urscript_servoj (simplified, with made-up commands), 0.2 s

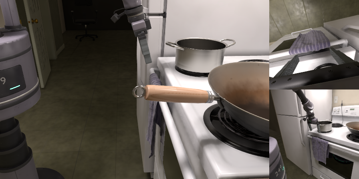R joints -54 48 90 -12 30 4, 386 471 985, 19 20 -96, -72 70 0, 110. Torso joints 240. Camera 916 -197 1243, -60 67 -44, 75 67 0
servoj([-0.9386, 0.8333, 1.5720, -0.2137, 0.5321, 0.0722])
rq_move(0)
set_torso([0.240])

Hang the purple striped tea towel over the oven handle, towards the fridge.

halt
